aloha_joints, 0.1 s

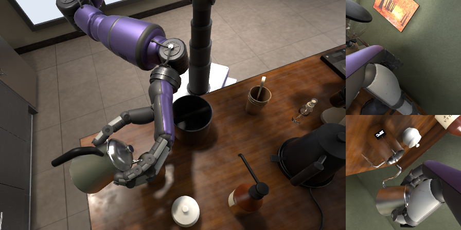R joints 83 0 -89 81 4 -78 -22, 971 88 235, 86 -52 1, 48 78 -39, 89, tips 27 28 217, 37 144 219, 8 143 219, -22 137 213, -48 145 191. L joints 10 96 30 144 55 -99 160, 612 605 516, 92 -10 -37, -6 -99 14, 168, tips 26 19 216, 37 -182 218, 7 -183 219, -22 -184 213, -49 -181 180. Torso joints 472. Camera 1045 343 721, -45 -28 -85, -41 91 -8
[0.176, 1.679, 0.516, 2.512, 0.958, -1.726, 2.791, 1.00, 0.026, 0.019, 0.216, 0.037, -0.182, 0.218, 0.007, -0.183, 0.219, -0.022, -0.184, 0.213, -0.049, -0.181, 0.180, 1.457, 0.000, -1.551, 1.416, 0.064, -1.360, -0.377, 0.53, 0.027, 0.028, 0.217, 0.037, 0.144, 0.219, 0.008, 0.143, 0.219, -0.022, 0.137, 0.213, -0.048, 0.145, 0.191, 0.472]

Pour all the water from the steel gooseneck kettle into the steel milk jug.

[0.176, 1.680, 0.516, 2.513, 0.958, -1.728, 2.793, 1.00, 0.026, 0.019, 0.216, 0.037, -0.182, 0.218, 0.007, -0.183, 0.219, -0.022, -0.184, 0.213, -0.049, -0.181, 0.180, 1.439, 0.039, -1.450, 1.411, 0.189, -1.298, -0.370, 0.44, 0.027, 0.055, 0.213, 0.036, 0.127, 0.218, 0.008, 0.131, 0.217, -0.022, 0.137, 0.213, -0.048, 0.145, 0.191, 0.472]
